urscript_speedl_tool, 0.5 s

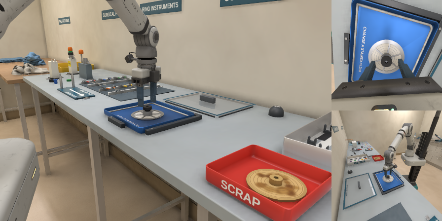R -70 235 898, -3 100 3, 56 -1 83, 60. Camera 294, 0 29 96, 100 1 0

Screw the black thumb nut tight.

speedl(in_tool([-0.003, -0.007, -0.070, -0.20, 0.50, 0.41]), a=5)
rq_move(70)
